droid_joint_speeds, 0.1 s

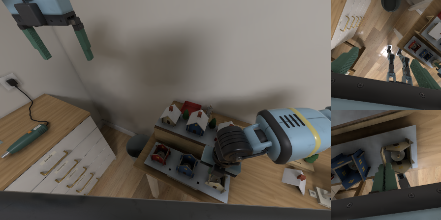R joints 106 40 -118 131 -108 69 -64, 313 -162 900, 1 0 -100, -38 -93 0, 2. L joints -17 145 41 88 135 -87 31, 471 287 1261, 0 0 -100, 0 -100 0, 110. Torso joints 490. Base. Camera 130 4 1414, 69 3 -72, 5 -100 0

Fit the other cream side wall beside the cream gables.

[-0.06, 0.01, -0.03, -0.03, -0.07, -0.03, -0.01, 1.00, 0.00, 0.00, 0.00, 0.00, 0.00, 0.00, 0.00, 0.00, 0.000, 0.000, 0.000, 0.00]
